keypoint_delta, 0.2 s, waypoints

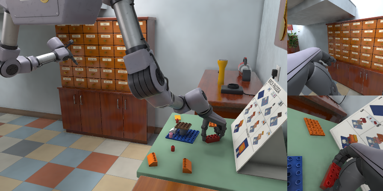R 303 476 947, 1 100 0, 93 -1 38, 62, tips 15 5 125, 24 82 126, 5 81 125, -11 40 66, -27 38 59. L -457 202 1510, 38 75 54, 53 30 -79, 96, tips 15 12 123, 26 -105 124, 5 -106 125, -16 -106 122, -40 -102 103. Base. Camera 496, 0 29 96, 100 1 0

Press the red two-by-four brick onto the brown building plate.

R500500500504500502496500498t500498500i500494500m500500499r500499499l500500500 B500500500
